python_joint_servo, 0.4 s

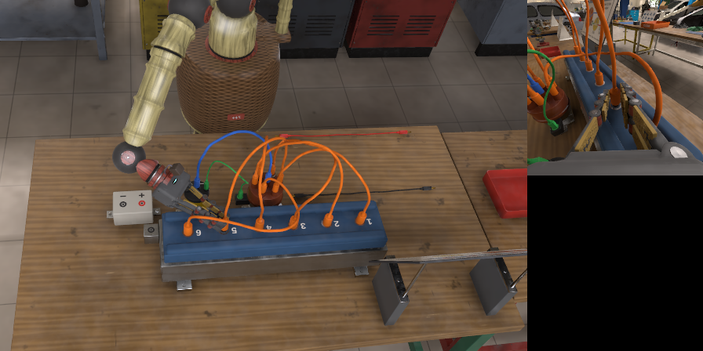R joints 32 33 48 47 72 75 53, 768 -159 1004, 51 77 -39, 84 -54 2, 21. Torso joints 218. Base. Camera 1589 -351 2262, -59 21 -78, 20 97 11
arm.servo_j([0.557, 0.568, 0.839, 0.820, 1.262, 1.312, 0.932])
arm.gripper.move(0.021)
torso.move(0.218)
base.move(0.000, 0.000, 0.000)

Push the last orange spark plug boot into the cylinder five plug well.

arm.servo_j([0.554, 0.593, 0.840, 0.812, 1.257, 1.297, 0.922])
arm.gripper.move(0.000)
